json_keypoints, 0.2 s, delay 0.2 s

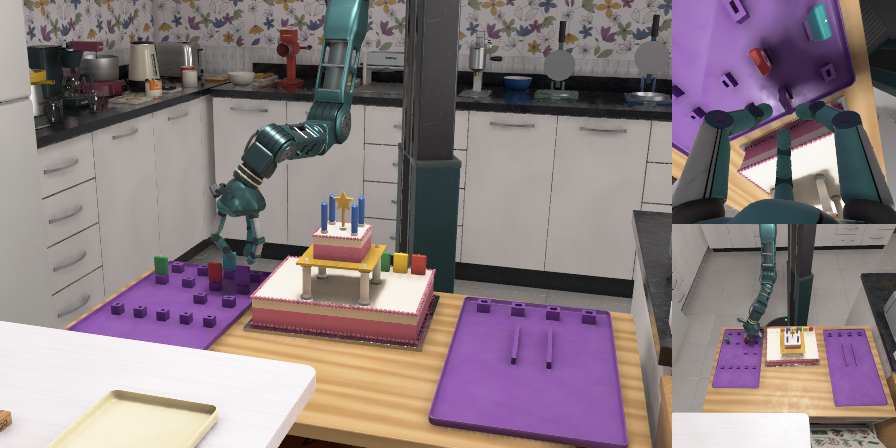R 346 338 94, 0 0 -100, -99 -13 0, 33, tips 0 -25 152, 21 12 152, -22 12 153. Base. Camera 347 1959 653, -11 -95 -29, -99 12 1
{"arm": {"points": [346.3, 337.8, 214.4, 371.9, 341.3, 94.2, 319.5, 334.2, 94.5], "thumb": [0.0, -24.6, 152.2], "index": [21.4, 12.4, 152.1], "middle": [-21.5, 12.4, 152.8]}, "base": [0.0, 0.0, 0.000]}

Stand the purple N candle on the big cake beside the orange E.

{"arm": {"points": [346.9, 336.2, 209.3, 373.6, 340.0, 89.4, 321.0, 333.0, 89.2], "thumb": [0.0, -25.3, 152.1], "index": [21.4, 12.6, 152.1], "middle": [-21.3, 13.0, 152.8]}}
